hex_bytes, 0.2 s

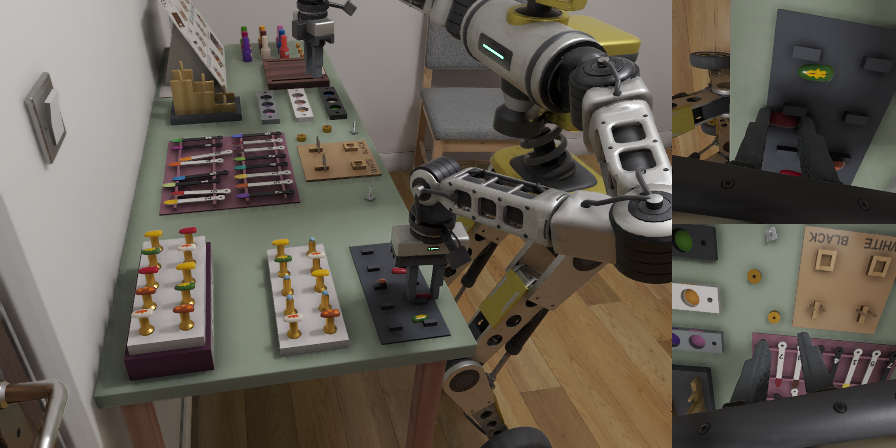R -48 454 1263, 0 100 0, 49 0 -87, 27. L 147 620 696, 0 100 0, -99 0 -10, 28. Base. Camera 636, 0 57 82, 100 -1 0

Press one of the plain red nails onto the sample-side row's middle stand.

800800800800800800C037F481A701800800800FF8800800800
